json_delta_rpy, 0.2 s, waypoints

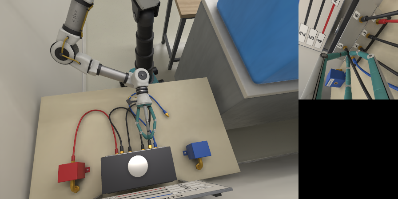R 620 -267 973, 93 -26 -24, -23 6 -97, 6, tips 0 -10 201, 8 5 200, -8 5 201. Base. Camera 731 -354 1716, -35 21 -91, 42 90 5

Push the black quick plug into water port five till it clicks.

{"arm": {"position": {"x": 13.1, "y": -5.2, "z": 5.8}, "rotation": {"roll": -0.1, "pitch": -0.2, "yaw": -0.1}, "grip": 0.06, "thumb": {"thumb_x": 0.0, "thumb_y": 19.0, "thumb_z": -8.0}, "index": {"index_x": -23.0, "index_y": -14.0, "index_z": -11.0}, "middle": {"middle_x": 24.0, "middle_y": -14.0, "middle_z": -11.0}}, "base": {"forward": 0.1, "left": -0.1, "turn_left": 0.0}}
